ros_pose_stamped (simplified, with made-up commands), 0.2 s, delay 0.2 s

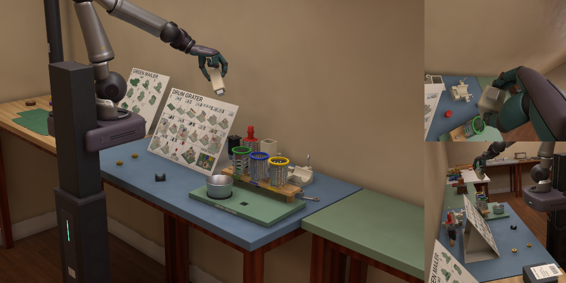R 407 -186 1285, 13 -32 -94, 66 -68 32, 36, tips 15 20 124, 24 72 125, 6 72 126, -10 43 56, -22 42 51. Base. Camera -1103 -1708 1759, 66 68 -32, 71 -70 0
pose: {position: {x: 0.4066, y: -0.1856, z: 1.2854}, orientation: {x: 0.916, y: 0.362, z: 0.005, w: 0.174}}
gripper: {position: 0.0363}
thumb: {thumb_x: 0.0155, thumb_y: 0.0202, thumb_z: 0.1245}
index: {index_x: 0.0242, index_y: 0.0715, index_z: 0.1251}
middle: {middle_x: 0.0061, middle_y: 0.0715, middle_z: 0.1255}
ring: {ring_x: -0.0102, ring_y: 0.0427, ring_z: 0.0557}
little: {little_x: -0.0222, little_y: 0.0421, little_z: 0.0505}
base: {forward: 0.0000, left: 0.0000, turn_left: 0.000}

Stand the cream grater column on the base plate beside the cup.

pose: {position: {x: 0.3517, y: -0.2884, z: 1.2742}, orientation: {x: 0.948, y: 0.279, z: 0.087, w: 0.128}}
gripper: {position: 0.0218}
thumb: {thumb_x: 0.0171, thumb_y: 0.0466, thumb_z: 0.1173}
index: {index_x: 0.0227, index_y: 0.0584, index_z: 0.1220}
middle: {middle_x: 0.0055, middle_y: 0.0584, middle_z: 0.1212}
ring: {ring_x: -0.0107, ring_y: 0.0422, ring_z: 0.0563}
little: {little_x: -0.0218, little_y: 0.0421, little_z: 0.0504}
base: {forward: -0.0002, left: 0.0000, turn_left: 0.000}
